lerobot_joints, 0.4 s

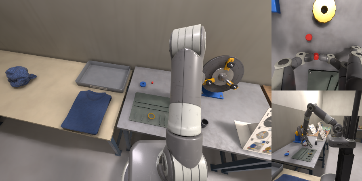R joints -2 47 -31 113 34 38 119, 504 -199 867, -1 0 -100, -99 15 1, 11, tips 0 -20 157, 30 114 166, 0 14 159, -30 116 164. Torso joints 834. Base. Head 0 54. Camera 13 157 1694, 59 0 -81, 0 -100 0
{"j1.pos": -2.1, "j2.pos": 46.8, "j3.pos": -31.1, "j4.pos": 113.4, "j5.pos": 34.2, "j6.pos": 37.8, "j7.pos": 119.4, "grip.pos": 7, "thumb_x.pos": 0.0, "thumb_y.pos": -20.2, "thumb_z.pos": 156.9, "index_x.pos": 30.3, "index_y.pos": 114.5, "index_z.pos": 165.6, "middle_x.pos": 0.0, "middle_y.pos": 14.3, "middle_z.pos": 159.0, "ring_x.pos": -30.3, "ring_y.pos": 115.9, "ring_z.pos": 164.1, "t1.pos": 833.9, "forward.pos": 0.0, "left.pos": 0.0, "turn_left.pos": 0.0, "pan.pos": -0.1, "tilt.pos": 53.9}

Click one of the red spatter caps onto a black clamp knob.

{"j1.pos": -1.7, "j2.pos": 39.9, "j3.pos": -33.8, "j4.pos": 117.6, "j5.pos": 35.2, "j6.pos": 37.0, "j7.pos": 119.0, "grip.pos": 0, "thumb_x.pos": 0.0, "thumb_y.pos": -13.6, "thumb_z.pos": 154.1, "index_x.pos": 30.3, "index_y.pos": 109.2, "index_z.pos": 169.4, "middle_x.pos": 0.0, "middle_y.pos": 4.4, "middle_z.pos": 154.1, "ring_x.pos": -30.3, "ring_y.pos": 102.8, "ring_z.pos": 172.9, "t1.pos": 833.8, "forward.pos": 0.2, "left.pos": 0.0, "turn_left.pos": 0.0, "pan.pos": 0.0, "tilt.pos": 53.8}
